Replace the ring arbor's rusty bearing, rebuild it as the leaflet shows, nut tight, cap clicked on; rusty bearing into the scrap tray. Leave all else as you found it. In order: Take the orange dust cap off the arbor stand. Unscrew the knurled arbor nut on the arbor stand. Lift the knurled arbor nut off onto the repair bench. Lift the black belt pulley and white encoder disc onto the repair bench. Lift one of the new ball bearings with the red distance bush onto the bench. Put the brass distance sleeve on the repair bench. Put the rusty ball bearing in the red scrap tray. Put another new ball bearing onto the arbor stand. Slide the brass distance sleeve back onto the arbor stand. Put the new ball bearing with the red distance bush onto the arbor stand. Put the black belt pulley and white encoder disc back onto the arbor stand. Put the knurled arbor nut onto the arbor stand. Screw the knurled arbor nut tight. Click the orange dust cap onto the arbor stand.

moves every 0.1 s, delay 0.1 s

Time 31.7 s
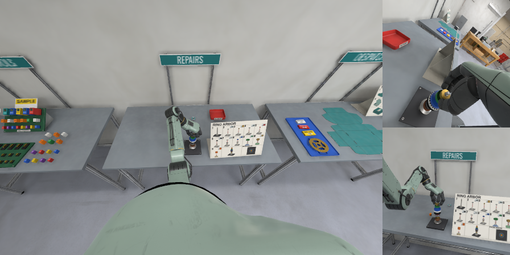C551 R502693386500600501599500486026t519533649i531578650m508579649r486548579e485648302 E482551

Ri500495500m500501500
Ri500495500
Rt500506499i499498499m500498499
Rt501511498i499496498m500495499r500500497
Rt501508498i499498498m500496499
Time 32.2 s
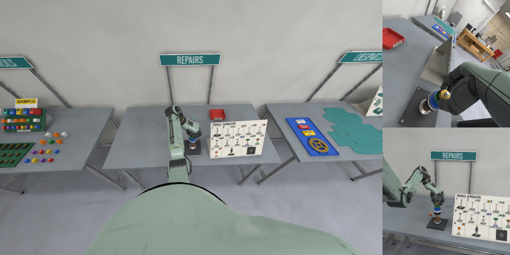C551 R502693386500600500599500485023t519533649i531574650m508577649r486548579e485648303 E482551

R500500500500497500500t501508498i499496499m500497499r500500496
R500500500500483500500t501509498i499495499m500496499r500500497
R500500500500468500500m500495499r500500497
R500500499500460500500t500510498r500501497
R500500499501457500500t500512497i499494498m499495498r500501497
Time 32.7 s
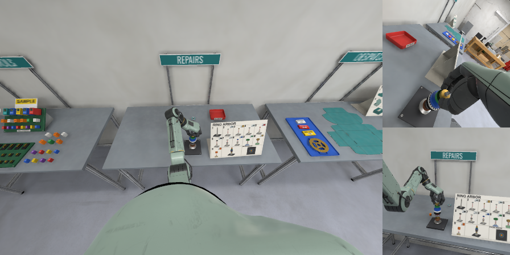C551 R502693386500600499598500518022t520535648i530575650m508576649r486549574e487655292 E482551

R500501500501458500500t500514497i499493498m499494498r500501497
R501501500501460500500t500514496r500501497
R501500500500462500500m500494498r500501497
R501500500500463500500
R501501500501464501500r500501498
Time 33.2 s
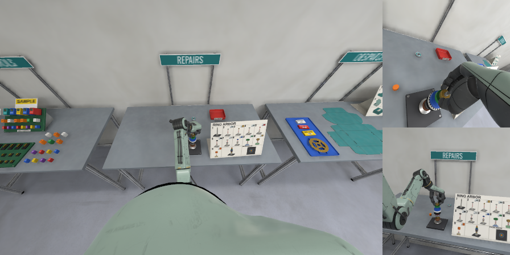C551 R502693387501600499559500581021t520535648i530574650m508576649r486550569e494662278 E482551

R501500500501465501500
R501500500501466501500
R501501500500466501500
R501500500500466501500
R501500501500466501500
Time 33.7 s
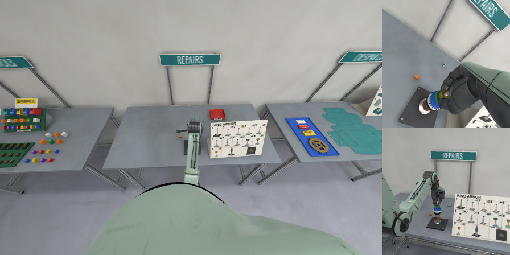C551 R502693386501600500496500600021t520535648i530574650m508576649r486551567e500663276 E482551

R501501501500465501500
R501500501500464501500
R501501501500463501500t499514496
R501501501500461500500
R501501501499460500500
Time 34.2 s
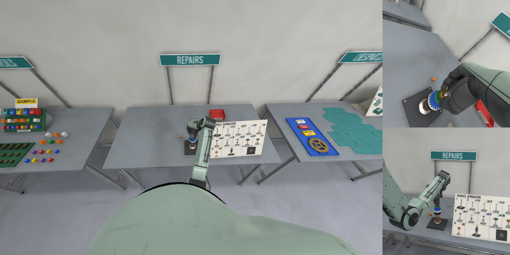C551 R502693386501600500434500575021t520535648i530574650m508576649r486551567e507657288 E482551

R501501502499458501500
R501501502499457501500
R501500502499457500500
R500500502499458500500
R500501502499460500500
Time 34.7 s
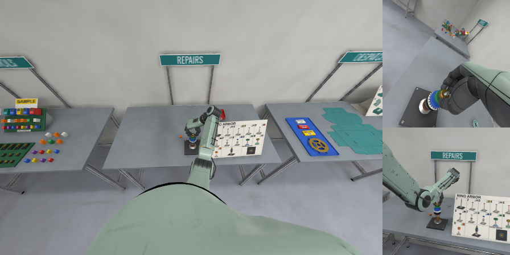C551 R502693386501600500400500505021t520535648i531574650m508576649r486551567e512641309 E482551

R500500501499470500500t499507498i500497499m500497499
R500500501499486500500t500499500i500499500m500499500
Ri500501500m500501500
R500500501500501500500t500499500
R500500501500511500500i499501500m500501500
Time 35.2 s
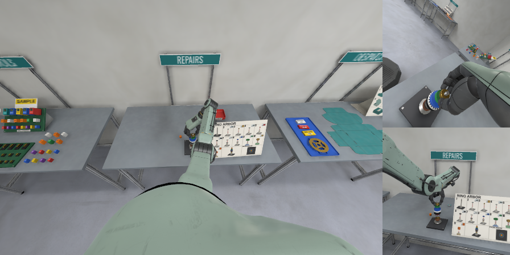C551 R502693386500600500404500471024t521534648i531576650m508577649r486551567e512634316 E482551

R500500501500526500500t499499500i500501500m500501500
R500500500500536500500t499495500i500504500m500504500
R500500499500540500500t500496500i500504499
R500500499500542500500
R499500499501543500500i500503500m500502500r500498505
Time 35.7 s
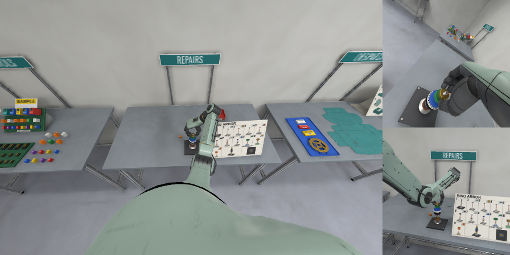C551 R502693387500600499404501527032t520530648i531580650m508581649r486551567e511649299 E482551

R500500499501542500500r500499506
R499501499501540500500t499500500r500500508
R499501500501539500500r500499507
R500500500500537500500
R500500500500536500500r500498504
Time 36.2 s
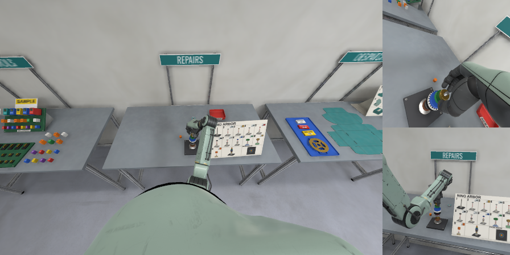C551 R502693386500600500451500587034t519529648i531583650m508582649r486549577e504660281 E482551

R500500500500535499500m500501500
R499501500500534499500r500500501
R499501500500534499500
R499500500500534499500
R499500500500534499500
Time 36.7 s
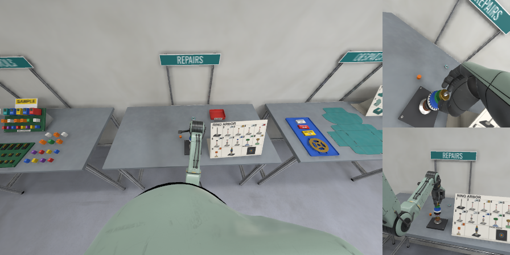C551 R502693386499600500514501599034t519529648i531583650m508583649r486548579e497663275 E482551

R500501500500534499500
R500501500500535499500
R500500501500536499500
R499500501499537499500
R499500501499538499500
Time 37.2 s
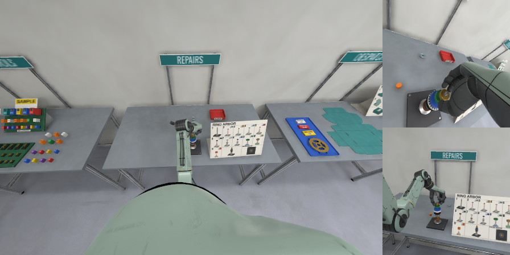C551 R502693386499600501573500569034t519529648i531583650m508583649r486548579e491661282 E482551

R499500500499540499500
R500500500499542499500t500501500i500498500m500499500
R500499500498542500500t500504500i500495500m500496500
R499499500498538500500i500495500
R500499500499523499500t500503500i500495500m500496500
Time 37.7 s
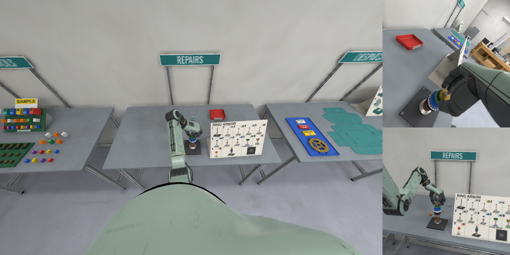C551 R502693386499600501600501499030t519532648i531580650m508581650r486548579e485650300 E482551

R500499500499508499500t500503500i500495500m500496500
Rt500498500i500495500m500496500
Ri500494500m500496500
Rt500503499i499498499m500500499
Rt501510498i499496498m500498498r500500498
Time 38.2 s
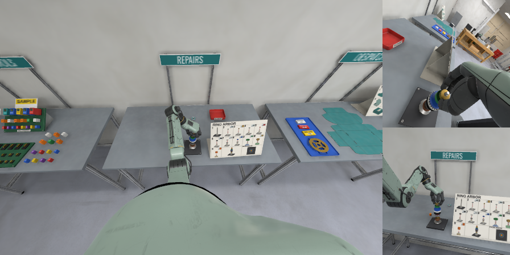C551 R502693386500600500599500485025t519531648i531574651m508576650r486548579e485648303 E482551

R499500500500497500500t501515497i498494497m500495498r500500496
R500500500500483500500t501512498
R500500499500468500500t501511498i499493498r500500496
R500500499500460500500t501512497i499493498r500500497
R501500499500457500500t500513497i499492498m500494498r500500497
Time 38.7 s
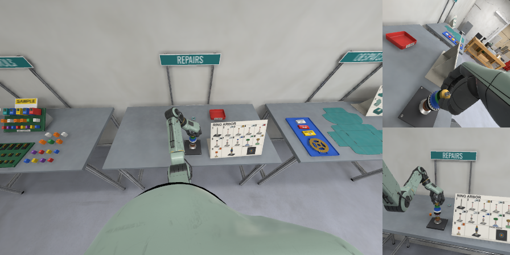C551 R502693386500600500598500518021t520535648i531574650m508576649r486549575e487655292 E482551

R501500500500458500500r500501497
R500500500501460500500m500495498r500501497
R501500500501462501500
R501500500501463501500t499514496i499493498r500501497
R501500500501464500500
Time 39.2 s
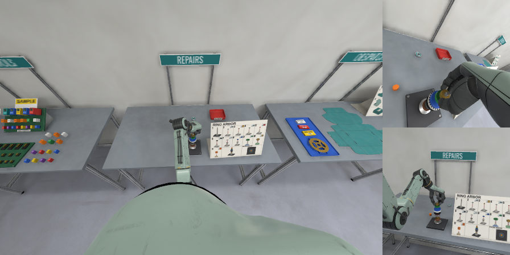C551 R502693387500600499559501581021t520534649i531574650m508575649r486550570e494662277 E482551

R501500500501465500500
R501500500500466501500r500502499
R501500500500465501500
R501500501501465501500
R501500501501466501500
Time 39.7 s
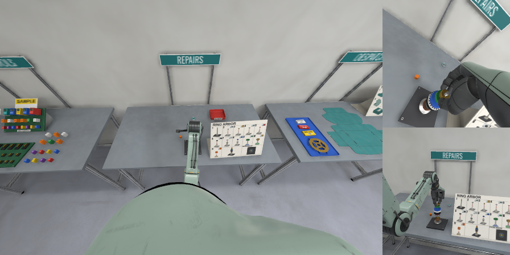C551 R502693386500600500490500599021t520534648i531574650m508575649r486552568e500663276 E482551

R501500501500465501500
R501500501500464500500
R501500501500463500500
R501500501500461501500
R501501501499460501500
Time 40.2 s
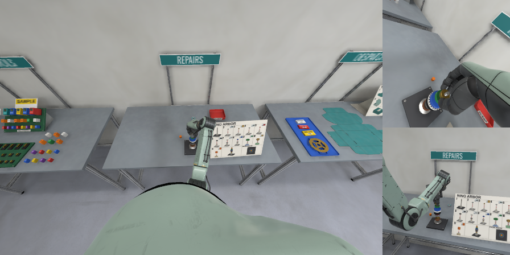C551 R502693386501600500434500575021t520534648i531574650m508575649r486552568e507657288 E482551

R501500502499458501500
R501500502499457501500
R501500502500457500500
R500500501500458500500t498513497
R500500501499460500500
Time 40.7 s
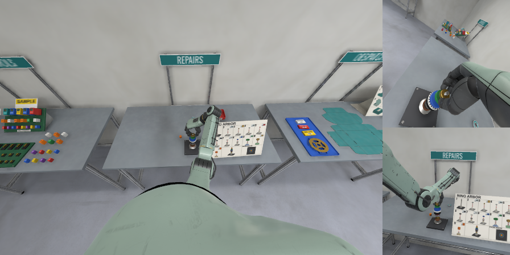C551 R502693386500600501400500498021t520535648i531574650m508575649r486552568e512642309 E482551

R500500502499469500500t499507498i499496499m500498499
Rt501500500i500501500m500499500
Rt500499500m500501500
R500500500500501500500t500499500
R500500500500511500500t500499500i500501500m500501500
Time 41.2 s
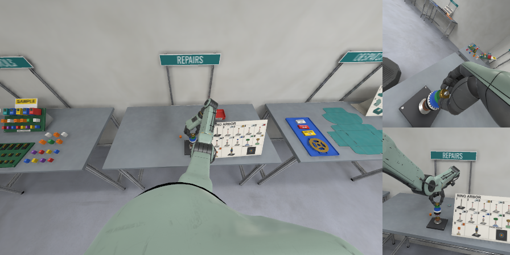C551 R502692386500600500404500471024t521533648i532576650m508576649r486552568e512634316 E482551

R500500501500526500500t500499500m500501500
R500500500500536500500t500496500i500504500m500505500
R500500499500541500500i499504500m500504500
R500500499500542500500r500500501
R500500499501542500500t499500500i500503500m500502500r500498505
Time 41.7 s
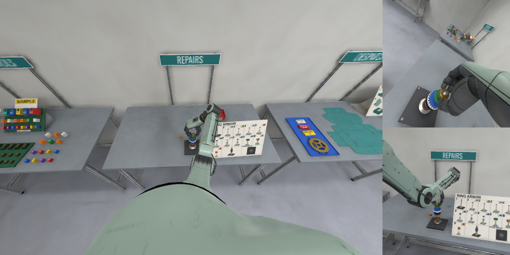C551 R502692386501600499404501528032t521529648i531580650m508581649r486552568e511649299 E482551

R500501500501542500500r500499506
R499501500501540500500i500501499r500499506
R499500500501539500500r500499506
R499500499500537500500i499500500r500498505
R500500499500536500500r500498504
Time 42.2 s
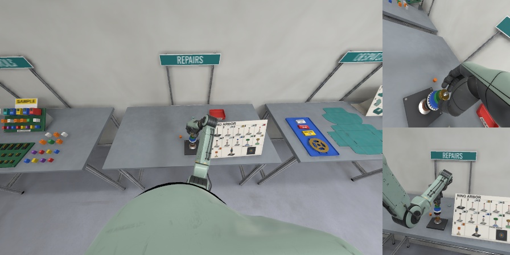C551 R502692386499600499456500590034t520530648i531582650m508582649r486549577e504660281 E482551

R500500500501535499500
R499501500501534499500
R499501500500534499500
R500500500500534499500
R500500500500534499500
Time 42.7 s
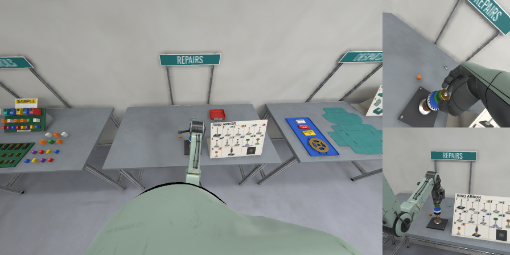C551 R502692386499600500521500598034t520530648i530582650m508582649r486548579e497663275 E482551

R499501501500534499500
R499501501499535499500
R500500500499536499500
R500500500499537499500
R499500500499538499500
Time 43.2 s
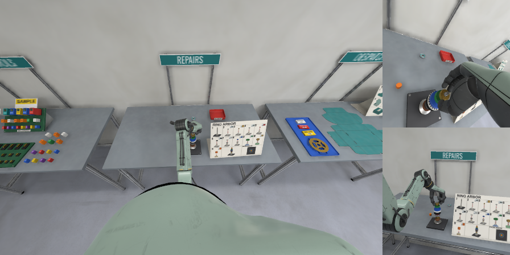C551 R502692386499600500573500569034t520530648i530582650m508582649r486548579e491661282 E482551

R499500501499540499500
R500500501499542499500t500502500i500498500m500499501
R500500500499542500500t500505500i500495500m500496501
R499499500499538500500i500495500
R500498500499523499500t500504500i500495500m500494500
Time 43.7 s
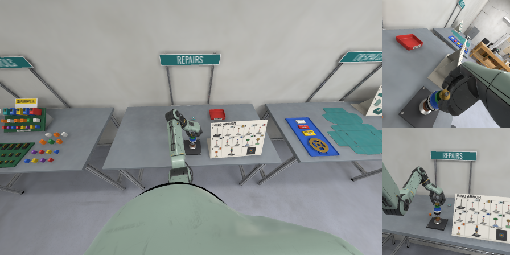C551 R502693386500600501600501492026t520533649i530578650m508579650r486548579e485650300 E482551

R500498500499508499500t500501500i500495500m500494500
R500499499t500499500i500495500m500497499
Ri500494500m500499499
Rt500504499i500498499m500496498
Rt500511497i499497498m500495498r500500498
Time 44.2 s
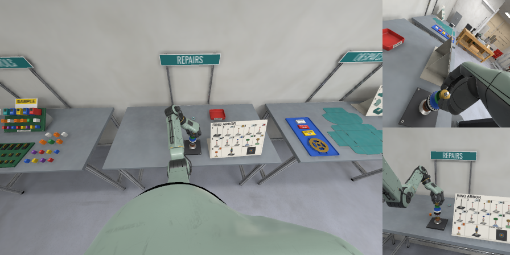C551 R502692386500600501599500485023t520533649i531573651m508576650r486548579e485648303 E482551

R499500500499497500500t501513497i499496498m500494498r500500496
R500500500499483501500
R500500500500467501500t500510498r500500496
R500500499501459500500t500511497i499494498m500494498r500500497
R500500500501458500500t501512497m500493498r500501497
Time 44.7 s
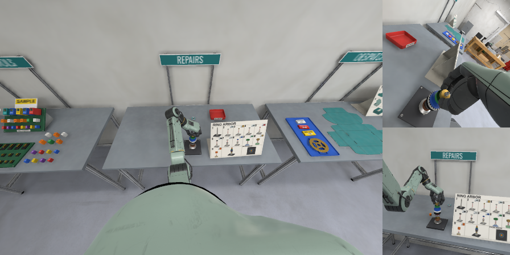C551 R502692386500600499596500527021t520535648i531574650m508576650r486548574e487655292 E482551

R500500500500459500500t501514497i499493498r500501497
R500500500501460500500t500515496i499493498m500493497r500501497
R501500500501461500500r500501497
R501500500501463501500r500501497
R501500500501465501500
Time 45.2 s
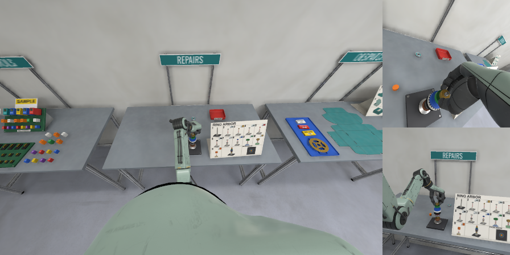C551 R502692386500600499558500581020t520535648i531573650m508575650r486550570e494662277 E482551

R501500500501465500500m499493498r500501498
R501500500501465500500
R501500500500466501500
R501500500500466501500
R501501501500465501500
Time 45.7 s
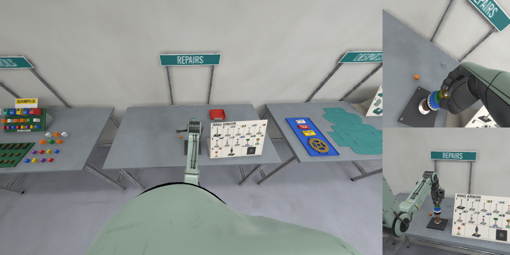C551 R502692386501600500497500600020t520535648i531574650m507575650r486551567e500663276 E482551

R501500501500465501500
R501500501500464501500
R501501501500463501500
R501501501499462501500
R501501501499460500500
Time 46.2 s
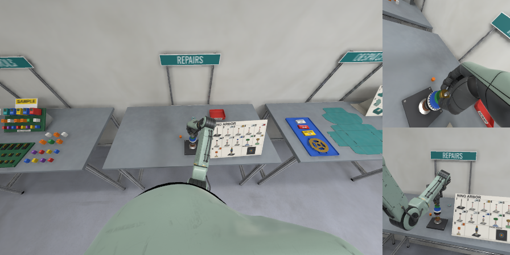C551 R502692386500600500434500575020t520535648i531573650m507575650r486551567e507657288 E482551

R501501501500458500500
R501500501499457501500
R501500501499457501500
R501501502499458500500
R500500502499459500500
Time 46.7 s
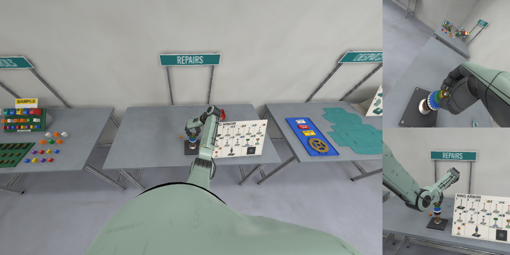C551 R502692386500600501400500505020t521535648i531574650m507575650r486551567e512641309 E482551

R500500501499470500500t499507498i499496499m500497499
R500500501499486500500t499500500i500499500m500499500
R500500501500497500500t500499500i500501500m500501500
R500500501500502500500
R500500501500511500500t500499500i500501500m500501500
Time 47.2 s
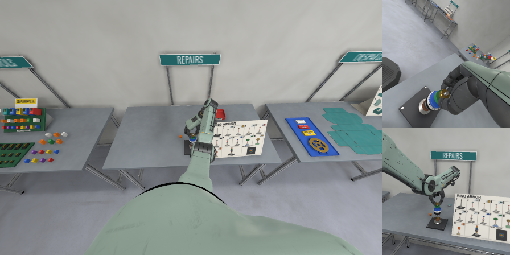C551 R502692386500600500404500471023t521534648i531576650m507576650r486551567e512634316 E482551

R500500501500526499500m500501500
R500500500500536500500t499495500i500505500m500505500r500500501
R500500499500541500500t499495500i499507499m500506500r500498506
R500500499500542500500t499496500i499507499r500499506
R499500499500542500500t499499500i499503500r500499506
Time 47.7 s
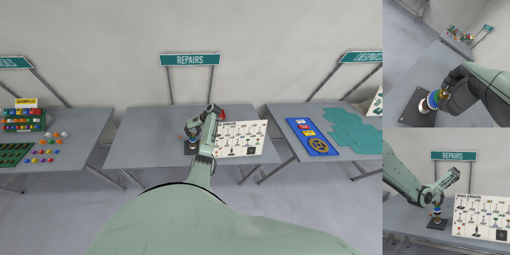C551 R502692387501600499404501528034t520529649i531582650m507581650r486550571e511649299 E482551

R500501499501542500500t499501500i500500501r500499506
R499501500501541500500r500499506
R499500500501539500500i500499500m501500500
R500500500501537500500
R500500499500536500500
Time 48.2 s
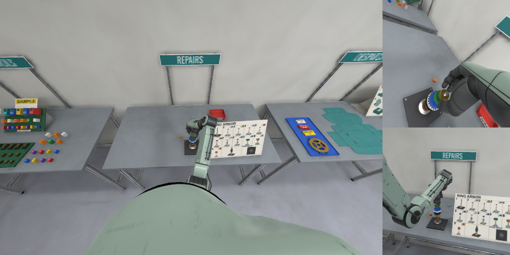C551 R502692387500600500450500587034t519529649i531583650m508582650r486549579e504660281 E482551

R500500500500535500500
R499501500500534499500
R499501500500534499500
R499500500500534499500
R499500500500534499500
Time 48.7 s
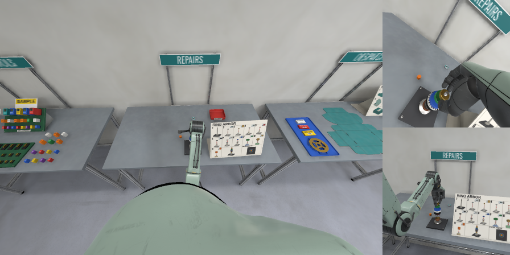C551 R502692386499600500514500599034t519529649i531583650m508582650r486549579e497663275 E482551

R500500500500534499500
R500501500500535499500
R499501500499536499500
R499500501499537499500
R500500501499539499500
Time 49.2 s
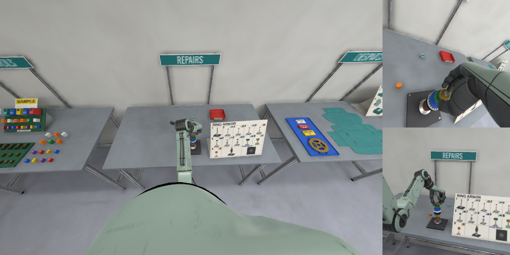C551 R502692386499600500577500564034t519529649i531583650m508582650r486549579e491660282 E482551

R500500500499541499500
R499500500499542499500t500502500i500497500m500497500
R499499500499541499500t500504500i500495500m500494500
R500499500499538500500t500504500i500495500
R500499500499524500500t500504500i500494500m500494500
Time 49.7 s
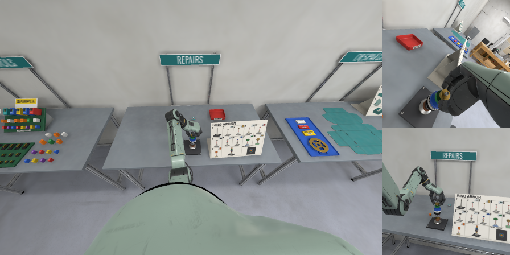C551 R502692386500600501600500493027t520532649i531579650m508578650r486549579e485650300 E482551

Rt500499500i500494500m500494499
Ri500494500m500499499
R500499499499500500500t500503499i500498499m500497498
Rt501510498i499497499m499495498r500500498
Rt501516497i499495498m499493498r500500496
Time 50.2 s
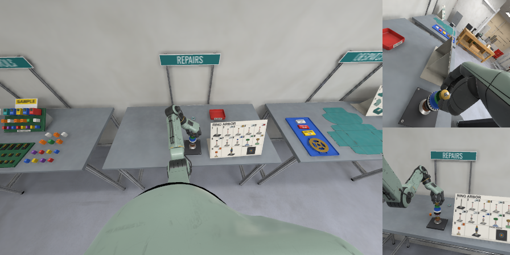C551 R502692386500600500599500485023t520533648i531575650m508576650r486549579e485648303 E482551

Rt501512497i499495498m499494498
Rr500500497
R500500500500491500500t500510498r500500497
R500500500500474500500r500500497
R500500500500462500500m500494498r500501497
